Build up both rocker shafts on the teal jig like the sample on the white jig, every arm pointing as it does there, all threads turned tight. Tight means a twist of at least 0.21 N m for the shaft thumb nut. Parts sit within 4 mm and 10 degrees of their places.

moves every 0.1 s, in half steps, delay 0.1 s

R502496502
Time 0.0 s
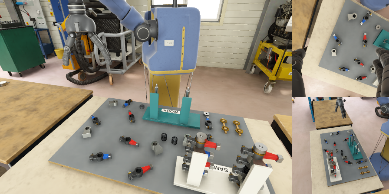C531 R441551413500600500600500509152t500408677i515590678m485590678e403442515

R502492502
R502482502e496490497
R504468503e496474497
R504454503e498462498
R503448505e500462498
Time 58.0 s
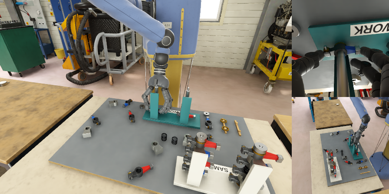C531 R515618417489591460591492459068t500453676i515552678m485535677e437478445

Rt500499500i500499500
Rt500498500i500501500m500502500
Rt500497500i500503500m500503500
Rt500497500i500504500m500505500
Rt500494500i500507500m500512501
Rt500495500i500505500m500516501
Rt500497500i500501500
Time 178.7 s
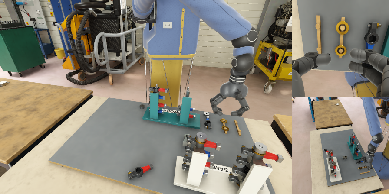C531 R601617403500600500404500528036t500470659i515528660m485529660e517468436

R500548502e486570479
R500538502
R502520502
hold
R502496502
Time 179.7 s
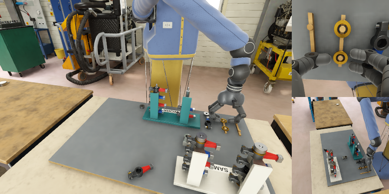C531 R601627403500600500404500528036t500470659i515528660m485529660e516479433

Rt500504500m500495500
Rt500503500i500495500m500495500
Ri500495500m500495500
Rt500503500m500495500
Rt500503500i500495500m500495500
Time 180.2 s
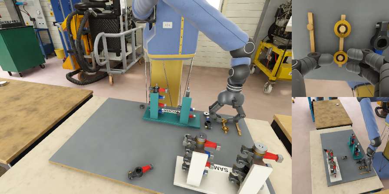C531 R601627403500600500404500528024t500475659i515521660m485522660e516479433

Rt500501500i500495500m500499500
Ri500499500
Rt500502498i500498499m500498499
Rt500502498i500500499m500499499
hold
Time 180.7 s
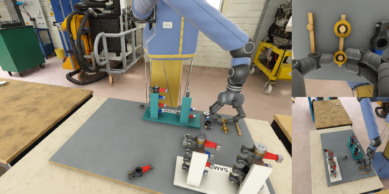C531 R601627403500600500404500528021t500476659i515519660m485520660e516479433

hold
R502490502m500498499
R502480502
R502472502
R498462502500504500500
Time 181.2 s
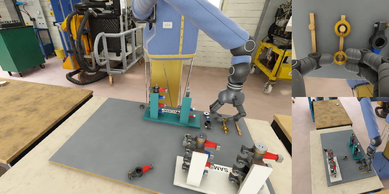C531 R601625403500600500404500528021t500476658i515519660m485520660e515478433

R489442504500512500500
R478420506500524500500i500499499
R462404509500542500500
R442398514502560500500t500503499i500497499m500496499
R432402516502572500500e412460512
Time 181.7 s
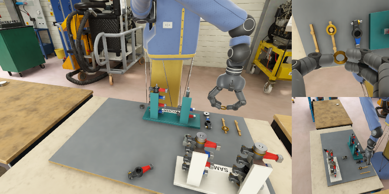C531 R594605404500600499414501552021t500476658i515519660m485520660e505467435

R426410516502578500500e414466514
R424420516502582500500t500504499e410474515
R424428516502584500500e412484516
R423436518504586503500e413490516
R423444518504586503500e417494517
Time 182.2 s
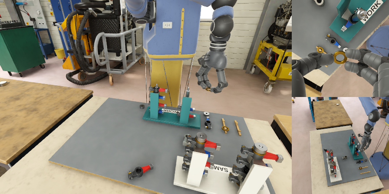C531 R573582408501600499474501597021t500476659i515519660m485520661e478457439

R424448516502584500500e419494521
R426454516502582500500e429476529
R423460518502582502500e436464535
R425462518502582502500e433480532
R425468518502584500500e431486534
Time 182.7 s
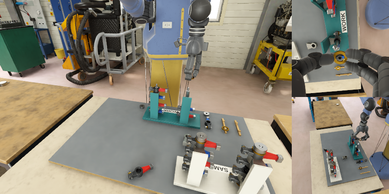C531 R551570412500600499552501585021t500476659i515519660m485520661e456451447

R424474516502584500500e437474541
R426480516502582500500e438486537
R426490516502582502500e429510529
R426504516502582502500e430526523
R430518517502578500500e433532522
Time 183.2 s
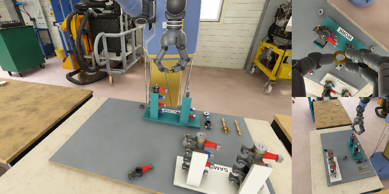C531 R529565416500600500598500521021t500476659i515519660m485520661e436448457

R440538515500568500500e442540514
R453556511500552502500e455548504
R472558507502532502500e477544494
R491546504502514502500e490534490
R502524502e495518493
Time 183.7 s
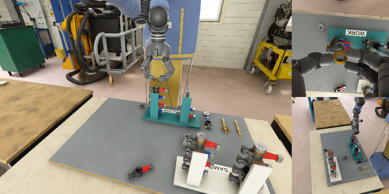C531 R516578418500600501596500472021t500476659i515519660m485520661e422458460

Re496510497
R501496504
hold
hold
hold
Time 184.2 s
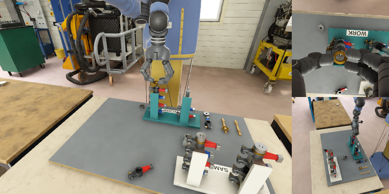C531 R516580418499600501596501472021t500476659i515519660m485520661e422460459

R504498501498500500500
R504496501
hold
hold
hold
R502508502
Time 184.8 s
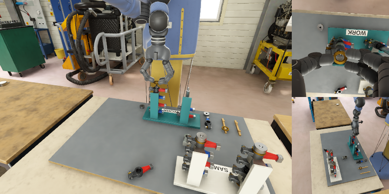C531 R516580418500600500596500472021t500476659i515519660m485520661e422460459

R502520502
R502522502
R502516502e496510497
R502514502e496508497
R504512503e494512497
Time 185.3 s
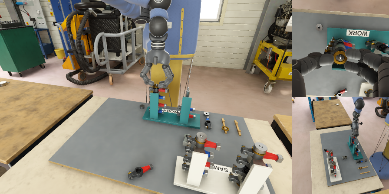C531 R516585418500600500596500472021t500476659i515519660m485520661e422462458

Re496510497
hold
hold
R502498502
hold
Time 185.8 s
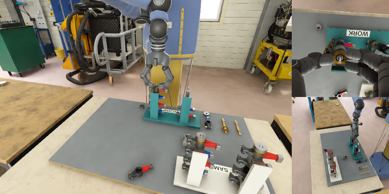C531 R516586418500600500596500472021t500476659i515519660m485520661e423463457

hold
R502498502
Rt500504498i500499500m500496498
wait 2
Rt500502499m500498499
Rt500500501i500500499m500499500
Rt500498500i500502500m500502500
Rt500497500i500503500m500503500
Rt500495500i500505500m500505500
Ri500507500m500507500
Rt500498500m500505500
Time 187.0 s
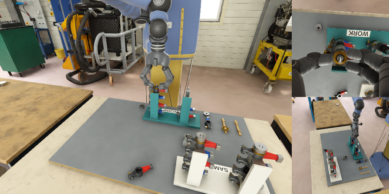C531 R516586418500600500596500472026t500473659i515521660m485522661e423463457

Rt500500499
Rm500501499
R502498502
hold
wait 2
R502474502t500498500i500502500m500502500
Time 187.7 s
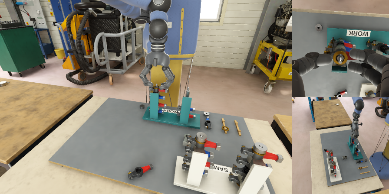C531 R516587418500600500596500472033t500472658i515527660m485527660e423464457

R504450503500498500500
R514430503500488500500e503464515
R526422501500476500500e516454511
R545430500500456500500e530456502
R559450499500438500500e547462490
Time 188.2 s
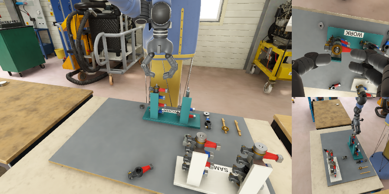C531 R520571418500600499599500486037t500470658i515529660m485529660e424455460

R569472499502428500500e559472481
R576488498500424500500e564482473
R578502498500420500500e564488471
R575512500500420500500e566492472
R575520500500418500500
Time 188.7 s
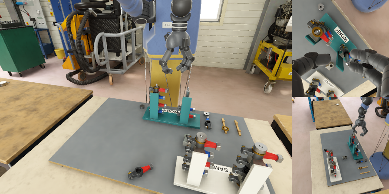C531 R539567417500600500584500555037t500470658i515529660m485529660e441447455

R575526500498418500500
R575534500498420500500e571506471
R575542500498420500500e575508471
R575548500498422500500e575514471
R577556500500420498500e579522470
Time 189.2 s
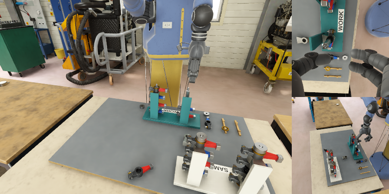C531 R559577417499600500521500598037t500470658i515529660m485529660e462447447

R575566500500420498500e581528471
R575576500498420498500e585534471
R569588501498424500500
R561594499498434500500
R547596501498450498500
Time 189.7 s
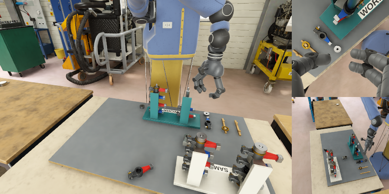C531 R579599417499600501449499586037t500470658i515529660m485529660e487454440

R532594502498466498500
R516570501498482498500e530548483
R506548501
R504522503498498500500
hold
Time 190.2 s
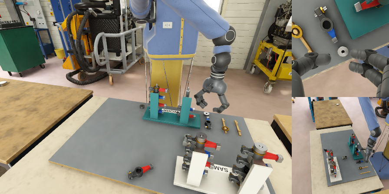C531 R585619416500600501431499572037t500470658i515529660m485529660e499467435

hold
hold
R495522505
R492544509498502500500
R495546505
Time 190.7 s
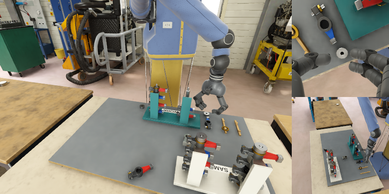C531 R584623417500600500431500572037t500470658i515529660m485529660e500469434

R500534502
R502518502500500500500
hold
R502498502
hold
Rt500505500i500496500m500496500
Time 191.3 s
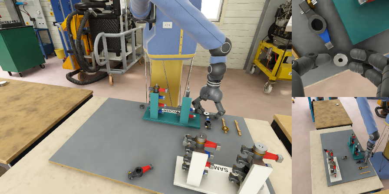C531 R584629417500600500431500572037t500470658i515529660m485529660e500475432

Rt500506500i500495500m500495500
Ri500495500
Rt500503500i500495500m500495500
Rt500497500i500495500m500495500
Ri500495500m500495500
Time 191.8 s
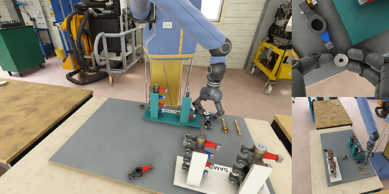C531 R584629417500600500431500572025t500475659i515523660m485523660e500475432

Ri500495500m500495500
Ri500495500m500495500
Ri500495500m500495500
Ri500495500m500495500
Ri500498500m500501500
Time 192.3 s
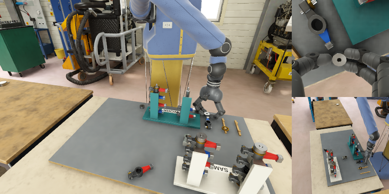C531 R584629417500600500431500572023t500471659i515516660m485517660e500475432

Rt500505499i500499499m500499499
Rt500508498i500498498m500498498
Rt500508498i500497498m500496498
Rt500505498
Rt500506498i500495498m500495498
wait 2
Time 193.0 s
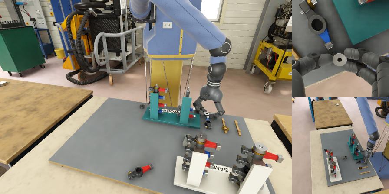C531 R584629417500600500431500572019t500474659i515516660m485516660e500475432

R502490502
R502480502
R503472507
R502462513500498500500i500494497e497472507
R496440520500490500500t500507497m500495498e489452514
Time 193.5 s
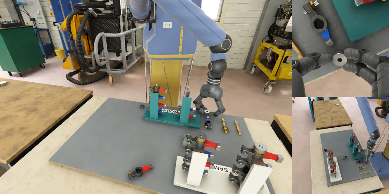C531 R584625418500600500431500572019t500474659i515516660m485516660e499473433

R489416528500482500500e478438520
R468402529500466500500e462420529
R447398524500450500500e446408539
R426400516502436500500e432408546
R413410508502428502500e425414551
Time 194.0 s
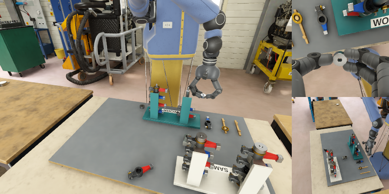C531 R575601424501600499412501547019t500475659i515516660m485516660e490452440

R406426501502424502500e425426551
R403434496502420502500e425432553
R400442493502420502500e427440553
R400452491502424502500e429450552
R403462488500424502500e436458549
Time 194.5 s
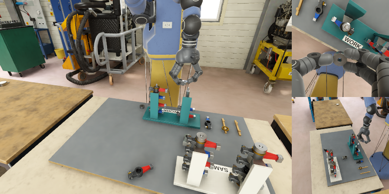C531 R548583423501600500403500475019t500475659i515516660m485516660e469431455

R401468487500422502500e442464548
R403476486500424502500e447474543
R405488486500426502500e453482536
R421502489502438502500e456500518
R449514492500460502500e454528497
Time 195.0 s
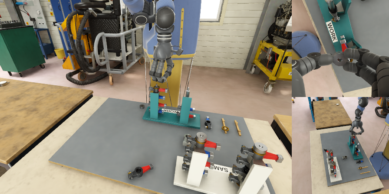C531 R520577419501600500444500417019t500475659i515516660m485516660e452421469

R474518495500478502500e466536485
Re486522489
hold
hold
hold
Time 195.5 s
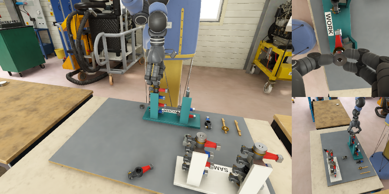C531 R515580418500600500456500410019t500475659i515516660m485516660e445425468

hold
R502504502e489516492
R504508503e482526486
R502508500500498500500e480530486
R502506500e480530486
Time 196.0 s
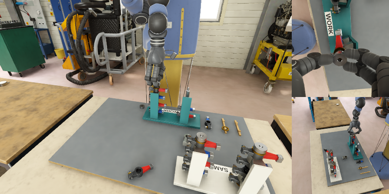C531 R515582418500600500457500410019t500475659i515516660m485516660e442429466

R504510503e482532486
R504512503e484530487
R502506502e489520492
hold
hold
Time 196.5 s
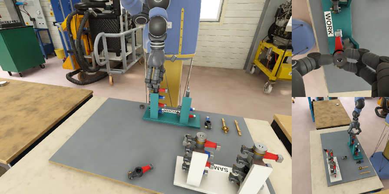C531 R515584418500600500457500410019t500475658i515516660m485516660e439434464

R501500504500540500500e454562483
R501500504500580500500e429594478
R497500504500594500500
R499498504500594500500
R503498505500594500500
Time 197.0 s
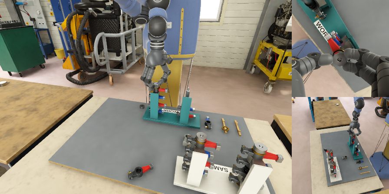C531 R515584418500600500416500446019t500474658i515516660m485516660e430446462

R501498506500594500500e487522495
R503498507500592500500
R503498505500594500500
R503498505500594500500e491522496
R503498507500594500500
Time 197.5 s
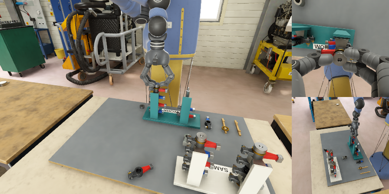C531 R516584418500600500405500532019t500475658i515516660m485516660e426452460

R503498505500592500500
R503498505500592500500e491520494
R503498505500594500500
R505498505500594500500e495520495
R504498503500592500500
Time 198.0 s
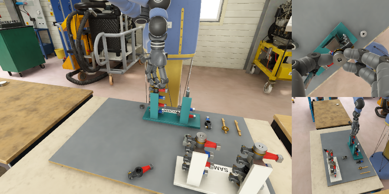C531 R516584418500600500466500594019t500474659i515516660m485515660e424457459

R504498503500590500500
R504498503500590500500e503504496
R504498503500590500500e504496499
R504498503500592502500
R504498503500592500500e495520495
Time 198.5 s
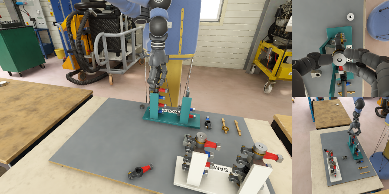C531 R516584418500600500550500586019t500474659i515515660m485516660e424459459

R504498503500592500500
R504498503500592500500e493520497
R502498500500592500500
R502498502500592500500e490520498
R502498502500592500500
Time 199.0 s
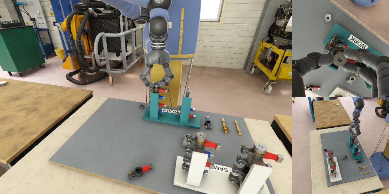C531 R516585418500600501599500516019t500474659i515516660m485516660e423463457

R502498500500594500500
R502498502500592500500e492518499
R500498502500592500500
R500496502500592502500e492516499
R500496502500592500500
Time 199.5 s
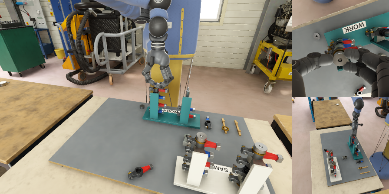C531 R516585418500600501574500433019t500475658i515516660m485516660e421468457

R500498502500590500500e494510501
R500498502500582500500e503480505
R502498502500570500500e503480505
R502496502500538500500
R500496502500512500500
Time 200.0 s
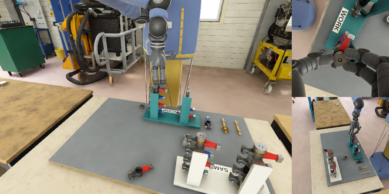C531 R516585418500600501509501400019t500475659i515516660m485516660e421466457

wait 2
R502498502t500505497i500495498m500497499
Rt500502500i500498500m500499500
R502498502500496500500t500499500i500501500m500501500
R502498502500494500500t500498500i500502500m500502500
R502498502500492502500t500496500i500504500m500504500
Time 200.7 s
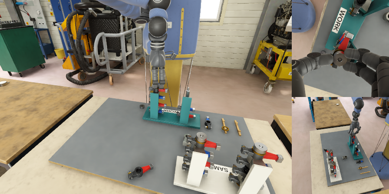C531 R516584418501600501508501400020t500474659i515517661m485517660e421466457

R502498502500482502500t500496500m500504500
R504498503500452500500t500498500i500503500
R504496503500420500500t500501500e499490504
R504496503500406500500t500503500i500503500m500503500
R506496503500404500500t500503500e506484503
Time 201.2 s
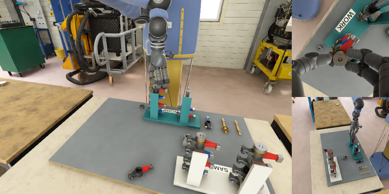C531 R516585418500600501544501410028t500471659i515521661m485521660e422465457

R504498501500404500500t500503500
R504496501500404500500e504484503
R504498503500404500500
R504496503498406500500e507484503
R504498503498404500500t500502499i500500499
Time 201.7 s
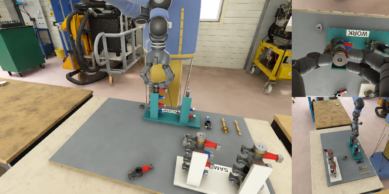C531 R516585418500600501598500481027t500473659i515523661m485523660e424460458

R504496503500402500500
R503496505500404502500e508484501
R503498505500404502500
R504496503500404500500e507484503
R504498503500402500500t500503499
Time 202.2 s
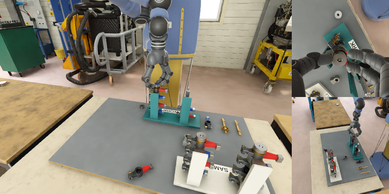C531 R516585418499600500574501567027t500473659i515523660m485523660e426455459

R503496505500404500500e507484505
R501496504500404500500
R501496504500404500500e507484505
R503496505500404500500t500503499
R501498504498402502500e507484503
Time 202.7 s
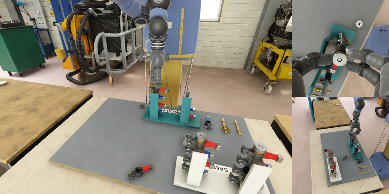C531 R516585418500600500491500600027t500474659i515523660m485523660e428450461

R501498504498404500500
R499498504500404500500t500503499e509484504
R500498502500404500500
R500496502500404502500
R499498504500406500500e511482504
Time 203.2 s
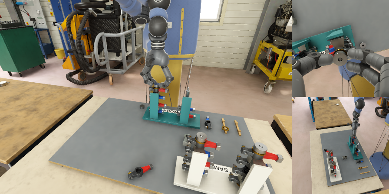C531 R516585418500600500414500551026t500475659i515523660m485523660e431444462

R499498504500404500500
R500496502498402500500
R500498502498404500500e511484504
R500498500500406500500t500502499
R500496500500404500500
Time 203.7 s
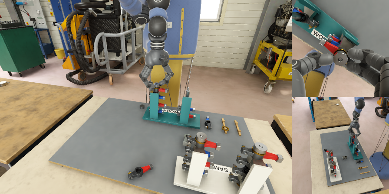C531 R516585418501600500407501462026t500475659i515523660m485523660e435438463

R500498500500404500500
R500498500500416500500t500501499e491516496
R500498500500432500500e465546489
R498498502500462500500e469542490
hold
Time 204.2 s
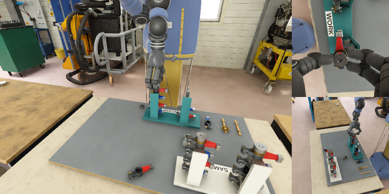C531 R516584418501600501464501407026t500475658i515523660m485523660e435439463

hold
hold
Rt500501500i500496500m500496500
R502498500i500495500m500495500
R502498500500502500500t500500501m500495500
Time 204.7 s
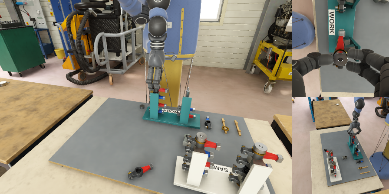C531 R515584418500600501469501405026t500475658i515523660m485523660e433441463

R502498500500504500500i500495500m500495500
R502498502500508500500t500503499i500500499m500499499
R502498502500518500500t500506497i500498498m500499498
R502498502500550500500t500507497m500499498
R502498502500580500500t500505498i500498499
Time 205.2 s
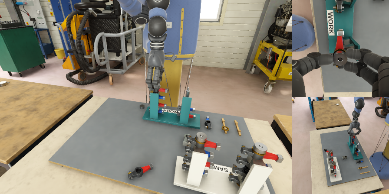C531 R515585418501600501462501407021t500475659i515519660m485518660e433442462

R502496502500594502500t500505498i500497499e485522495
R502496502500598502500m500498500
R502498502500596500500t500506497m500498499e485522495
R502496502500594500500t500507497i500495498m500496499
R499496504500594500500
